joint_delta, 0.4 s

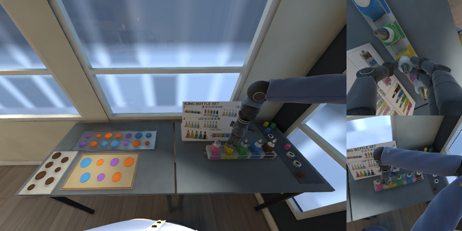R joints 110 44 -122 121 -68 4 5, 643 -245 921, -1 0 -100, -93 37 1, 24, tips 0 -23 175, 15 23 177, -15 22 178. Torso joints 704. Base. Camera 139 12 1527, 73 17 -66, 23 -97 -1

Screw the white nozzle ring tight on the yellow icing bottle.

R481510529502477492935485t500531485i500474490m500474489 T499 B500500500
